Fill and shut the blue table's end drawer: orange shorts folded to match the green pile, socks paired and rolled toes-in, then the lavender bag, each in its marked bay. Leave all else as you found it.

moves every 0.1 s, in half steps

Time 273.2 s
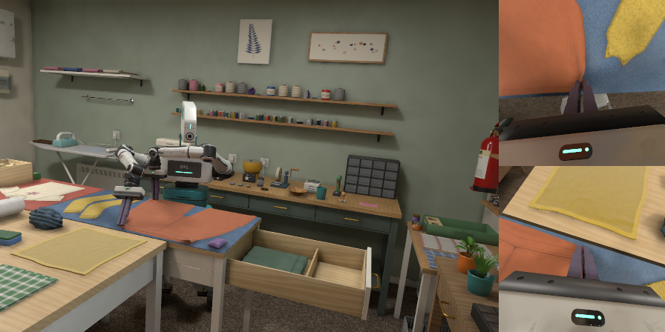C510 R367643616496581441401506514004e334582721 L375645730505600498404505527007e446572725

hold
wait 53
R500500498 L504498499
R503492497 L507488498
R509480496 L509478496
R514470495 L511472497
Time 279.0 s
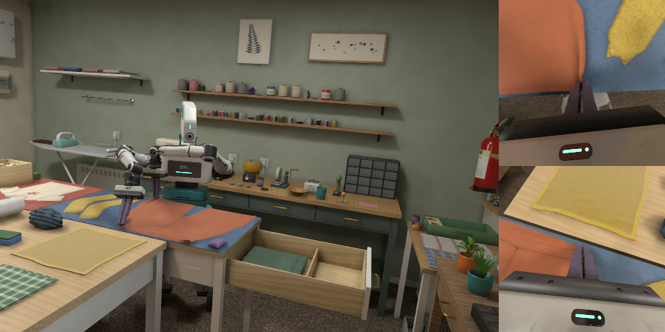C510 R368641615496581442401505514004e335581721 L376642729505600498404505527005e448571725

R514464493 L513468497502500500495
R514466493 L516468496
R509480496 L509480496
L502494499
hold
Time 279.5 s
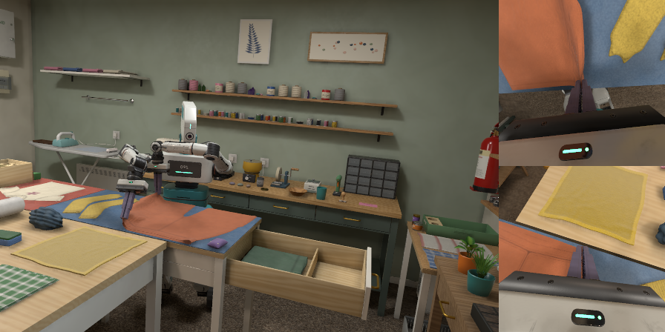C510 R370635614496581441401505514004e339580721 L379636729505600499404505527003e451569725

L500500500
hold
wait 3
R500496498 L502494500
R500494498498500501500 L504486499
R502490500 L509478496
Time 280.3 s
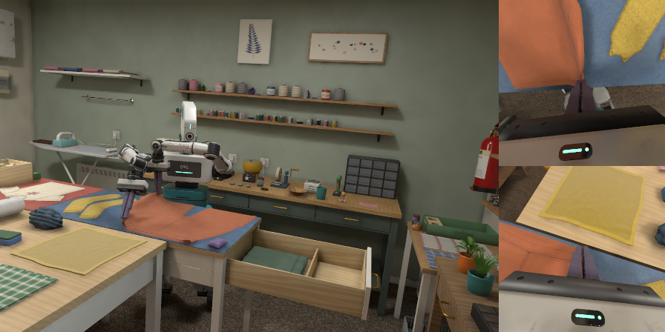C510 R370634614496581441401505514004e339580721 L379635728505600499404505527003e451569725

R502488500 L512472495
R502486499498498500500 L514464495
R502484499498498501500 L516458494e514478510
R502482499498498501500 L520458493
R507482498498498501500 L523460491
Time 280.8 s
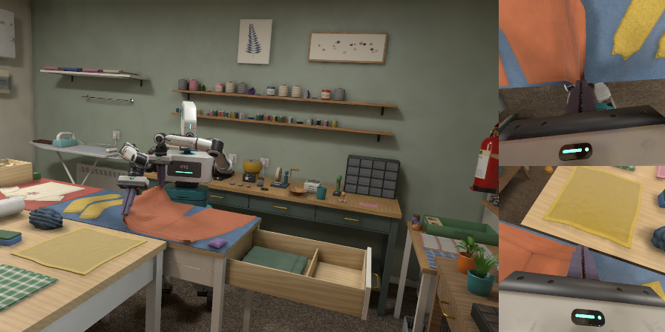C510 R371630614496579439401504512004e339578722 L384623726505600499404505527003e455564727

R505484497498498501500 L523460491
R505484497498498501500 L523462491
R505482497498498501500 L523464491499500498500
R507484498498498501500 L523464491
R506486500496498501500 L525464492500500500500
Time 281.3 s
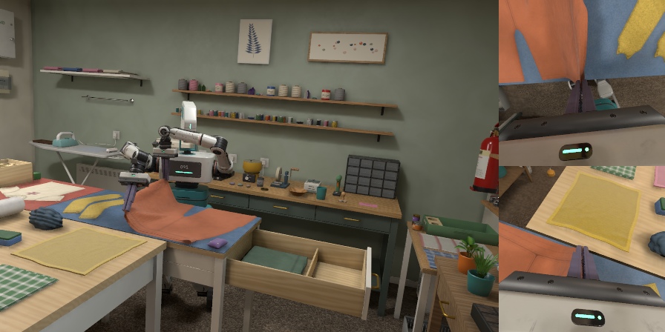C510 R373625613496578437401503510004e341577722 L391613724505600498404506527003e460561728

R507484498 L527466490500500502500
R507484498 L528466488
R509486496498498501500 L530466489498502501500e528484511
R509486496 L530466489497502503500e535478517
R507484496498498501500 L532466487499502504500e534476521
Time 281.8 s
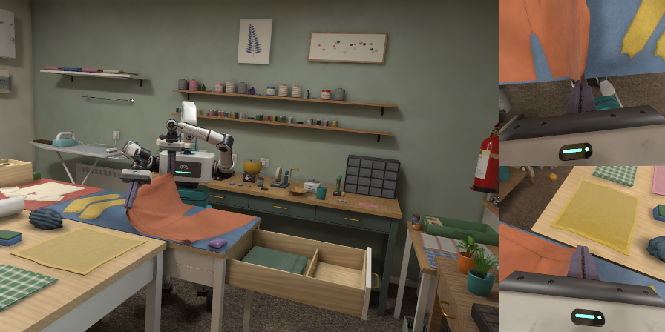C510 R375621613496576436400503509004e342576722 L399603721502600497404503529003e468557731

R509484496 L534468488500502502500e533482517
R509486496498498501500 L534472488498502501500e531492510
R512488495496498501500 L534474488498502501500e533496508
R512488495 L536476486499502504500e533490515
R510486494498500501500 L536480486e536486519
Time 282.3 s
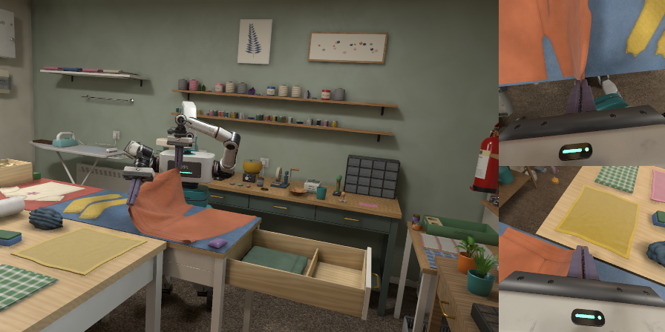C510 R378617611497575434400502507004e345575722 L409596717499600495405500530003e478554734

R512488495498498501500 L536482486499502504500e535492515
R512488495498498501500 L536484486
R512488495498498501500 L538486487499500504500
R513490497498498501500 L538488487499500504500
R513490497496498501500 L540488487499502504500
